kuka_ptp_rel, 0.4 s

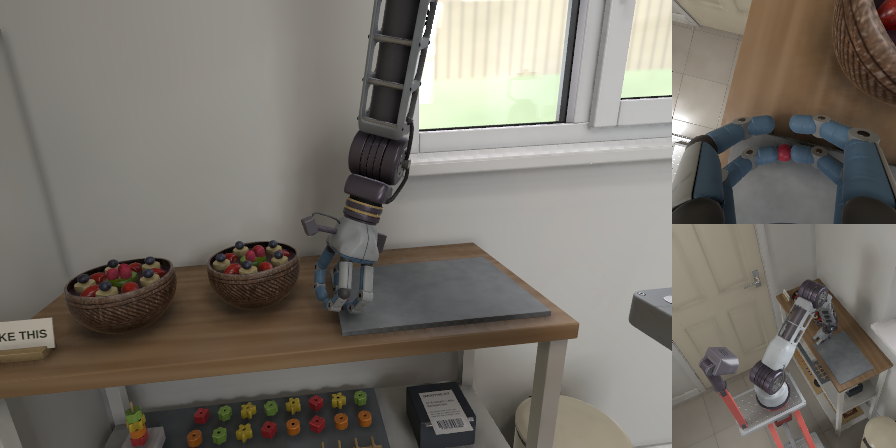R joints 64 54 109 57 25 -44, 525 -439 20, 34 10 -94, 26 -96 -1, 14, tips 18 -16 130, 18 13 130, -18 14 131, -18 -14 131. Torso joints 523. Camera 559 118 329, -8 -95 -29, -99 10 -5

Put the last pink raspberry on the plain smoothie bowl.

PTP_REL {A1 0.00, A2 -1.08, A3 0.37, A4 -1.13, A5 0.32, A6 1.51}
GRIP(8.8)
SET_thumb({thumb_x 0.0, thumb_y 1.6, thumb_z -0.6})
SET_index({index_x 0.0, index_y -1.5, index_z -0.3})
SET_middle({middle_x 0.0, middle_y -1.1, middle_z -0.1})
SET_ring({ring_x 0.0, ring_y 1.1, ring_z -0.1})
